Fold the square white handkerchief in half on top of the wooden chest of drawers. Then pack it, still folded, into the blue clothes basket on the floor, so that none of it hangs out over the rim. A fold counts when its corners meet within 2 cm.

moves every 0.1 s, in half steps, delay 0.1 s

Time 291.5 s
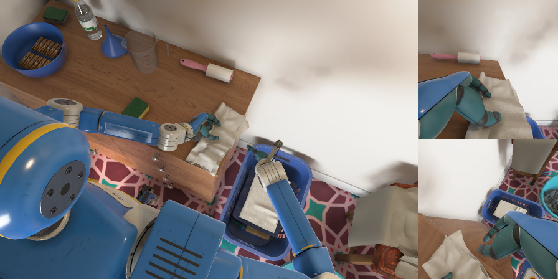C569 R545737336449549571564576493002t515534625i516559626m507544574e565666227 L514745357572568489488496401025t515481624i516427625m506456575e395696345

R502496516506488493500t500505500i500494500 L479514511
R501496517508488492500t501505500i501494500 L477514512
R502496516507488491500t501505500 L477514512i495494500
R501494517507488491500t500503499i501495498 L477514512i495493500
R503494518505488491500t500507497i501492497m500500499 L477514512
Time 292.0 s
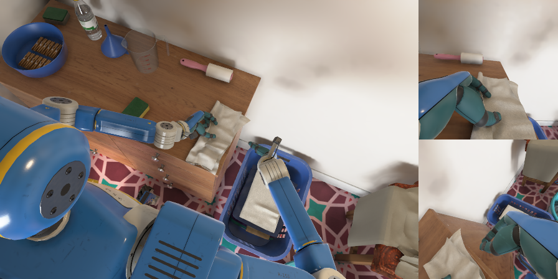C569 R546736340446549568570571504000t515540625i517552626m507544574e566666229 L511745359572568489488496401025t515481624i516427625m506456575e392695346

R503494518505488491500t500505499i500496499m500500497 L475516513
R503494518507488491500t500505499i500501500m500500498 L475516513
R501496517507488491500i500501500 L477516512
R501496517507488491500t500504499i500501500m500500501 L477516512i495492500
R503496518505488491500t500503499i500501500m500500502 L475516513
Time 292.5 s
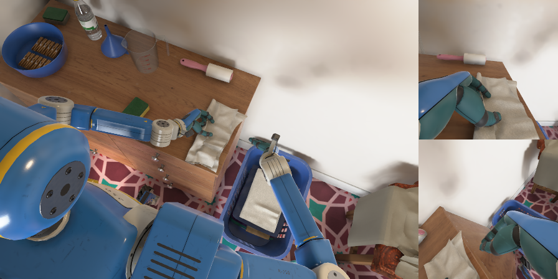C569 R547735344442550565574565516000t515539625i517550625m507544572e566666231 L508745360572568489488496401025t515481624i515427625m506456575e389695347

R503496518505486491500 L475516513e488492507
R503496518505486491500 L475516513i495492500
R503494518507488491500i500502500m500500501 L475518513i495492500
R502494516507488491500 L475518513
R501494517507488491500 L475518513
